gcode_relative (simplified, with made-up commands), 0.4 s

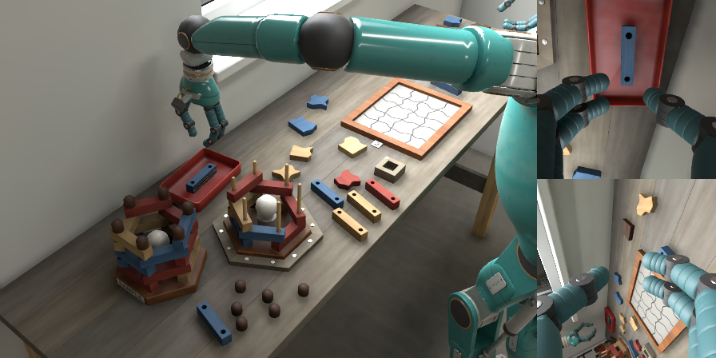R 489 -165 197, 56 66 -51, -33 -39 -86, 28, tips 0 -23 146, 12 22 147, -12 22 147. L 360 704 137, 2 3 -100, 81 59 4, 29, tips 0 23 145, 12 -22 146, -12 -22 147. Base. Camera -698 956 924, 71 -27 -65, -36 -93 0

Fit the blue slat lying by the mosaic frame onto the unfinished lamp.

T2 G91 G1 X10.6 Y-49.1 Z96.7 A0.0 B0.3 C-6.6 S28.9
